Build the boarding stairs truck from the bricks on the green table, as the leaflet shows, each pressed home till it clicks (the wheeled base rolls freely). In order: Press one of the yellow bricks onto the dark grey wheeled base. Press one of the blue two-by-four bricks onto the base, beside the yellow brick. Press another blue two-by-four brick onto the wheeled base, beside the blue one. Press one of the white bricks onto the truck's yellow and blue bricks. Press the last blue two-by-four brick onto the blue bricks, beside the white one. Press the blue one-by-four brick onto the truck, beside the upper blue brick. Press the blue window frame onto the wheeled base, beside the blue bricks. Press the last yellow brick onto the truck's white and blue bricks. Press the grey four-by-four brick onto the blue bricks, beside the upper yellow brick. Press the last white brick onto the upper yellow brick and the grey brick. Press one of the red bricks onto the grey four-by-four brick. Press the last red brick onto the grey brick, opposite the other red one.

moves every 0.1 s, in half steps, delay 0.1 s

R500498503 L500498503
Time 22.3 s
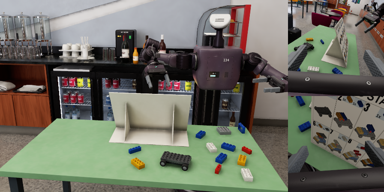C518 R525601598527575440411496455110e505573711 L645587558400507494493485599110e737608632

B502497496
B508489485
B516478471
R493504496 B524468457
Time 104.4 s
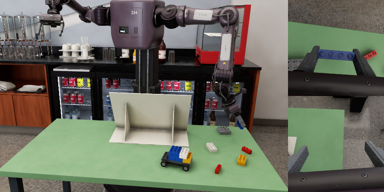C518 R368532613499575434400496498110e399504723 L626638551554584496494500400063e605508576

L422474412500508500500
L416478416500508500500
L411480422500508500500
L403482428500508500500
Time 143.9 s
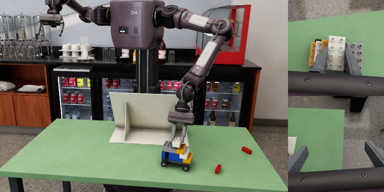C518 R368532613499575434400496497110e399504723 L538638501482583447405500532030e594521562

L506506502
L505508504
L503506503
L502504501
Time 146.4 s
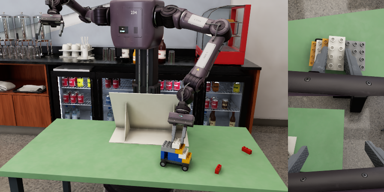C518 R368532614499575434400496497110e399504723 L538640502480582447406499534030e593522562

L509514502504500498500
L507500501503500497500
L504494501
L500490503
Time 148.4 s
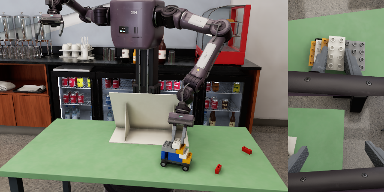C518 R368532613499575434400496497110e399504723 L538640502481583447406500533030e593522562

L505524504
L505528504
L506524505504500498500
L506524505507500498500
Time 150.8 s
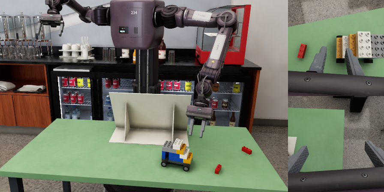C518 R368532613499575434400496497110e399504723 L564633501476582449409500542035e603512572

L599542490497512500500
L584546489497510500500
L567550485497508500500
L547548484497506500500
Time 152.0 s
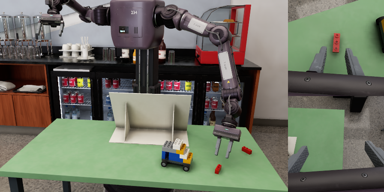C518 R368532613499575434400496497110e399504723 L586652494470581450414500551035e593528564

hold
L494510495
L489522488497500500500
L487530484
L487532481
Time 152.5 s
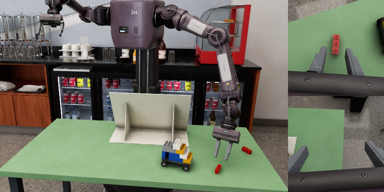C518 R368532613499575434400496497110e399504723 L584655493470581450414500551035e590534563

L488530483
L490524487
L493518489
L495512493
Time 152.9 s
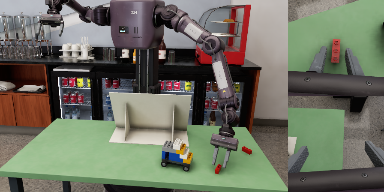C518 R368532612499575434400496497110e399504723 L582661489470581449414500551035e585541563

hold
hold
hold
L499498502500500500472
hold
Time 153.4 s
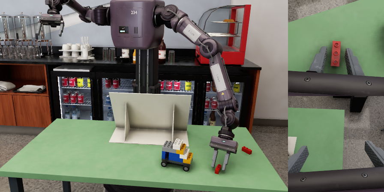C518 R368532612499575434400496497110e399504723 L582663488470581449414500551035e583543563

hold
hold
hold
hold
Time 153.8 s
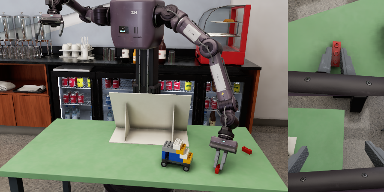C518 R368532612499575434400496497110e399504723 L581663488470581449414500551015e583543562

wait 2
L500482500
L499464502500498500500
L493452505499488502500
L484446507499476502500
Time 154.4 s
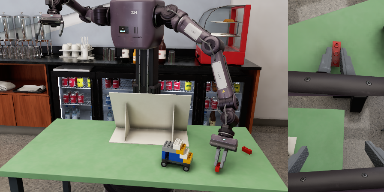C518 R368532612499575434400496497110e399504723 L581658488471581449413500550014e588535562

L475442511499464502500
L467442512496456502500
L461444512496452502500
L457446511496450502500
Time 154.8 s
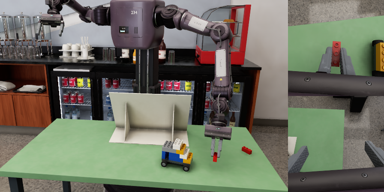C518 R368532613499575434400496497110e399504723 L576646490486579441403500522014e596522565

L454448512497450500500
L451450512498450499500
L450454513498450499500
L447458514498448499500
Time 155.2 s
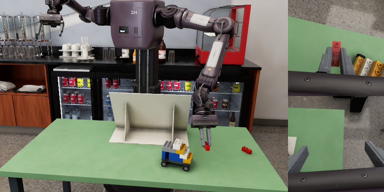C518 R368532613499575434400496498110e399504723 L565635492509578438401500485014e597519565

L443462513500448500500
L441466511500450500500e448530452
L440472513503448500500e429546444
L439476512503448500500
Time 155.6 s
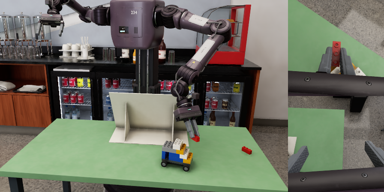C518 R368532613499575434400496498110e399504723 L553627494531578446414499449014e587526556

L440486516503448500500
L441496519504452501500e392558458
L451504519504464501500e400510452
L469506513502474501500e418470451
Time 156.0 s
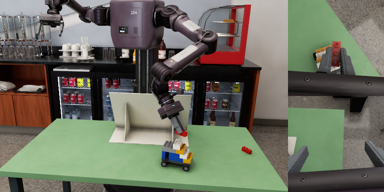C518 R368532612499575434400496498110e399504723 L539624497547580462437500422014e567535546

L481502508502478501500e434464461
L482504509502480501500e439472470
L478510508502478501500e435484478
L472516508502474501500e430494484
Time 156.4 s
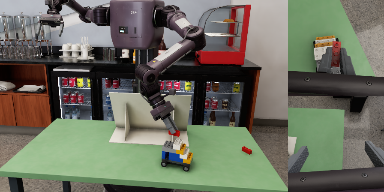C518 R368532613499575434400496498110e399504724 L534625499552580470451500413014e553528539

L474522510500476503500e435502491
L479526506500480503500e444504496
L488524505502488501500e462506500
L495518503e476506501
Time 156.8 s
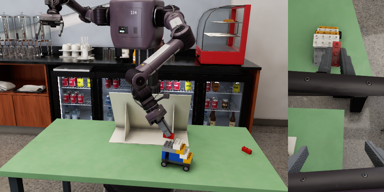C518 R368532613499575434400496497110e399504724 L528630500555581480466500406014e541529538

L500510503e489504501
L502504501499500502500e494502501
hold
hold
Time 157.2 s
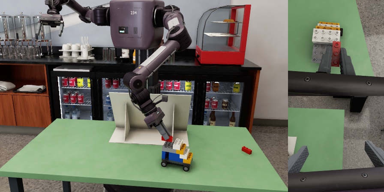C518 R368532613499575434400496497110e399504724 L528632500555581480467500406014e540529538

hold
hold
L504498501
hold
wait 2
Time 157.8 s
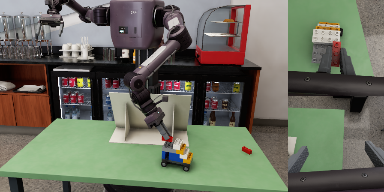C518 R368532613499575434400496497110e399504724 L528632500555581480467500406014e541529538

L503506500
L501512498501500498500
L503518500
L504522501
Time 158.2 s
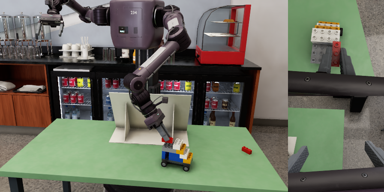C518 R368532613499575434400496498110e399504724 L528635499556581481467500406014e539531538

L504520501
L504516501
L504510501
L504508501
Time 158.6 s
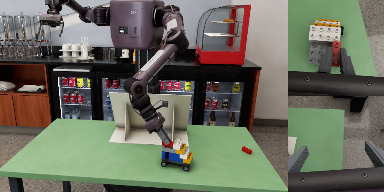C518 R368532613499575434400496497110e399504724 L529639499556581481467501406014e538533539

L502504501
L502504501
L502506501
L502510501
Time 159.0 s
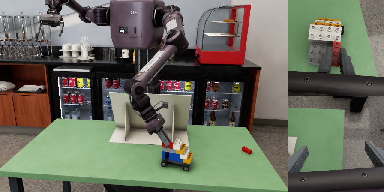C518 R368532613499575434400496497110e399504724 L529640499556580481467500406014e537534539

L502514501500502503500
L502516501
hold
L502514501502500501500
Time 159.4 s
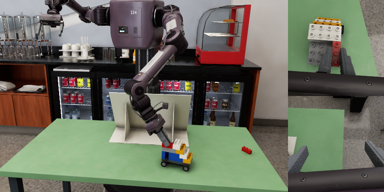C518 R368532613499575434400496498110e399504723 L529640500555581480466500406014e537534539

hold
hold
hold
hold
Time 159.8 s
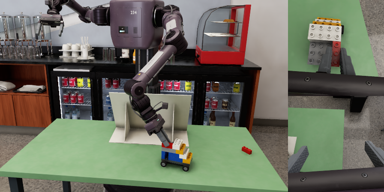C518 R368532613499575434400496497110e399504723 L528640500555581480466500406014e537534540

hold
hold
hold
hold
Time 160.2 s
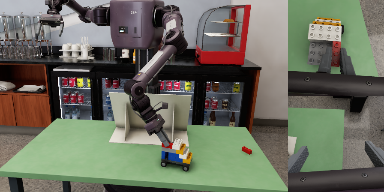C518 R368532613499575434400496497110e399504723 L528640499556581480466500406014e537534540

hold
hold
hold
hold
